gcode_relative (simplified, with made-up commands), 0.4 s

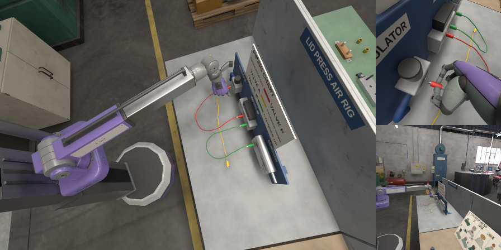R 914 18 76, 43 29 -86, -27 -87 -42, 0, tips 19 36 105, 23 58 104, 7 32 69, -8 29 63, -17 31 56. Base. Camera 628 -396 980, 0 34 -94, 88 -44 -16

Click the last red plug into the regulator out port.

G91 G1 X3.2 Y-1.6 Z-0.2 A0.0 B0.1 C0.5 S0.0
M100 (thumb) 1.2 0.9 0.3
